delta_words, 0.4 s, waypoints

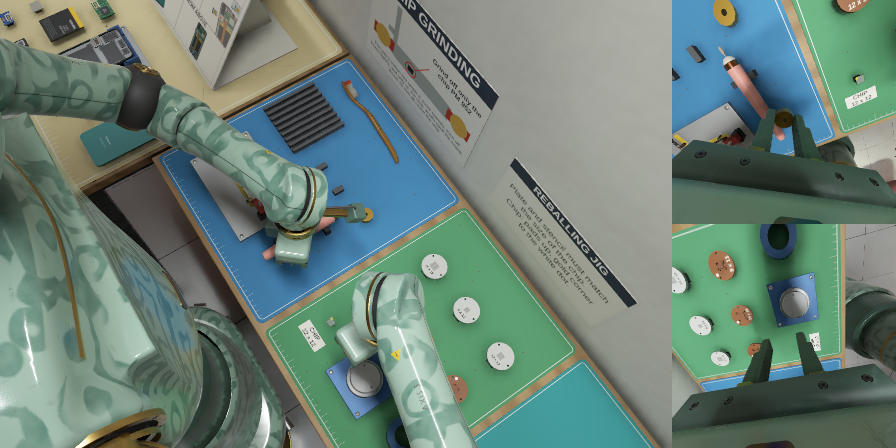R 83 873 166, 1 100 0, -84 1 -54, 34. L -31 928 327, 0 100 0, -14 0 -99, 25. Base. Camera 990, 3 93 37, 100 -3 0

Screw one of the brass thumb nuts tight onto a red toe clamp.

R right 0 L left 36 up 5 away 46 ccw 31 close 25 B500500500
